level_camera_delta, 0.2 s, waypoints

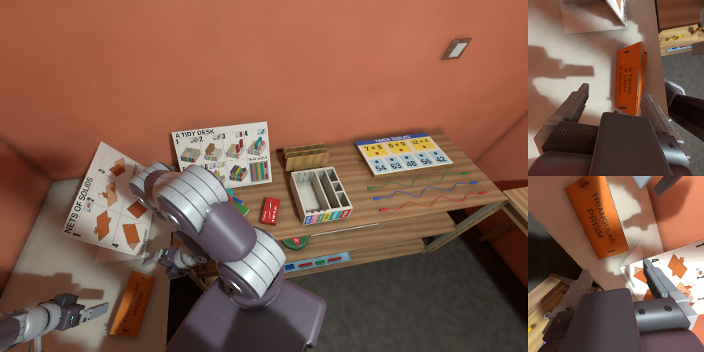R -353 824 244, -78 62 -7, -62 -76 20, 94. L -528 797 130, 7 92 37, 98 0 -18, 94. Base. Camera 951, 0 79 61, 100 0 0

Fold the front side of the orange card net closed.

done
